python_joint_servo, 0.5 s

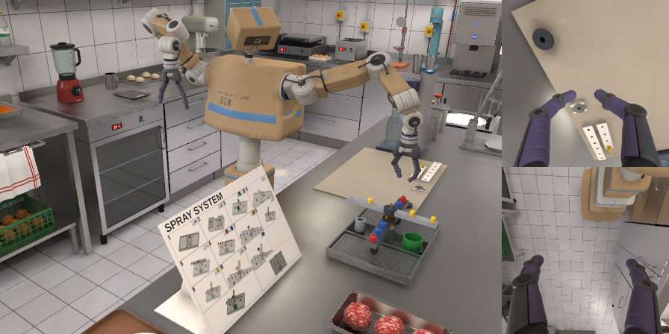R joints 150 27 -109 119 -71 50 92, 287 -192 290, 0 0 -100, 0 100 0, 126, tips 0 -74 146, 0 74 147. L joints 47 125 -84 87 -63 21 133, -8 709 85, -10 2 -100, -26 -97 0, 28, tips 0 22 146, 0 -22 147. Torso joints 549. Base. Camera 1570 1068 774, -76 -51 -40, -56 83 1
right.servo_j([2.613, 0.463, -1.910, 2.085, -1.236, 0.866, 1.613])
right.gripper.move(0.126)
right.move_thumb(0.000, -0.074, 0.146)
right.move_index(0.000, 0.074, 0.147)
left.servo_j([0.813, 2.187, -1.472, 1.519, -1.096, 0.372, 2.328])
left.gripper.move(0.028)
left.move_thumb(0.000, 0.022, 0.146)
left.move_index(0.000, -0.022, 0.147)
torso.move(0.549)
base.move(0.000, 0.000, 0.000)

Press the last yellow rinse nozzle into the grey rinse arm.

right.servo_j([2.610, 0.459, -1.915, 2.076, -1.237, 0.864, 1.605])
left.servo_j([0.810, 2.183, -1.466, 1.518, -1.099, 0.371, 2.331])
left.move_thumb(0.000, 0.023, 0.145)
left.move_index(0.000, -0.023, 0.146)
base.move(-0.149, -0.002, 0.000)
